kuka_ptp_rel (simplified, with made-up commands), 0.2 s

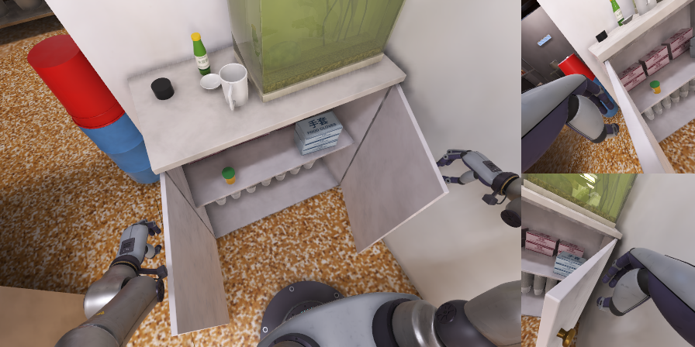R joints 50 13 139 -63 -41 21, 400 -477 874, 36 19 -91, 93 -13 34, 30, tips 17 28 137, 25 75 138, 6 75 138, -14 75 134. L joints 34 11 136 -47 -22 12, 428 446 878, 21 -9 -97, -98 -4 -21, 30, tips 16 -28 137, 25 -75 138, 5 -74 138, -14 -76 134. Camera 154 174 1623, 47 -9 -88, -26 -96 -4

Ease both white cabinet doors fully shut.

R: PTP_REL {A1 -0.03, A2 0.17, A3 0.16, A4 0.37, A5 -0.23, A6 -0.48}
R: GRIP(29.7)
L: PTP_REL {A1 0.02, A2 0.04, A3 0.12, A4 -0.03, A5 0.04, A6 -0.11}
L: GRIP(30.1)
